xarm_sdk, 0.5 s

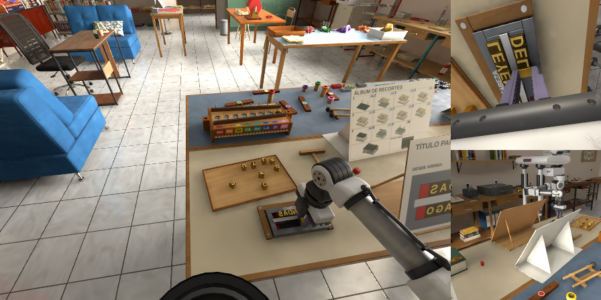R 496 -291 39, 1 0 -100, -100 -2 -1, 20. Base. Head -8 43. Camera 252 -12 601, 72 -10 -69, -14 -99 0
arm.set_servo_cartesian([496.4, -291.1, 39.3, -179.7, -0.2, -89.1])
arm.set_gripper_position(156)
base.move(0.0, 0.0, 0.0)
head.move(-8.1, 43.3)

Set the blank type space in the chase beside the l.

arm.set_servo_cartesian([496.3, -292.1, 38.2, -179.6, -0.2, -89.1])
arm.set_gripper_position(272)
base.move(0.0, 0.1, 0.0)
